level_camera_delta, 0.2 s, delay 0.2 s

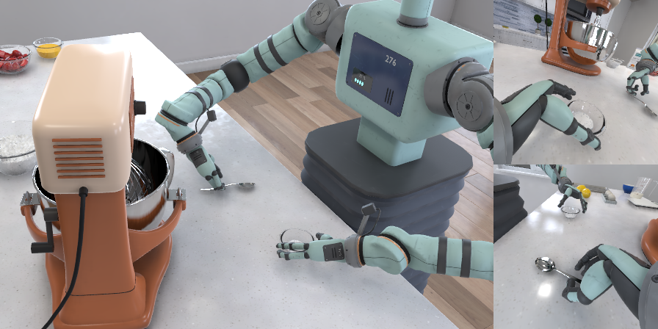R -6 763 1051, 52 82 26, 24 15 -96, 11, tips 15 23 91, 14 56 92, 5 36 62. L 169 747 829, -41 50 76, 88 0 47, 81, tips 13 10 103, 18 -89 104, 3 -89 105. Camera 782, 4 56 83, 100 -7 0

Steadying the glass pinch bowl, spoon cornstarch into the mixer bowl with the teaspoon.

R497502501500500500501t500500500i500500500m500500501 L495505510500500500500
